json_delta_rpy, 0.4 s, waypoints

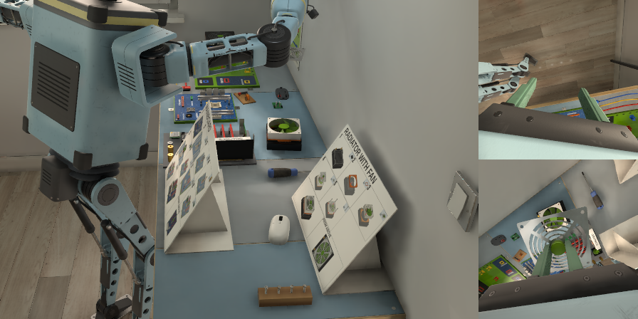R 562 -277 369, 0 1 -100, -85 -52 -1, 27. L 241 420 263, 0 1 -100, 91 41 1, 82. Base. Camera -834 -1381 1021, 62 58 -53, 69 -72 2

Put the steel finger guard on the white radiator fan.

{"right": {"position": {"x": 0.0, "y": -0.7, "z": 0.0}, "rotation": {"roll": 0.1, "pitch": -0.1, "yaw": 0.0}, "grip": 0.09}, "left": {"position": {"x": 0.0, "y": -0.5, "z": 0.2}, "rotation": {"roll": 0.1, "pitch": 0.1, "yaw": 0.0}}, "base": {"forward": 0.4, "left": 0.9, "turn_left": 0.8}}
